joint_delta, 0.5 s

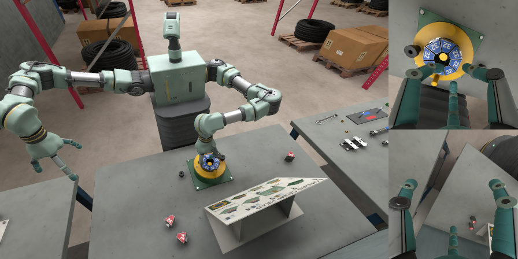R joints -15 112 21 95 -106 114 65, 385 -522 1152, 0 0 -100, 0 100 0, 142, tips 0 -82 147, 71 41 147, -71 41 147. L joints 95 18 -97 112 -119 100 22, 412 26 984, -1 1 -100, 76 -64 -1, 41, tips 0 29 146, 24 -15 146, -25 -14 147. Torso joints 405. Base. Camera 860 -167 1702, -65 20 -73, 30 95 0

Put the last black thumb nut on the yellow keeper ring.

R501501501503500501503500 L422319497343443493691501t500500501i500500500m500500500 B500500500
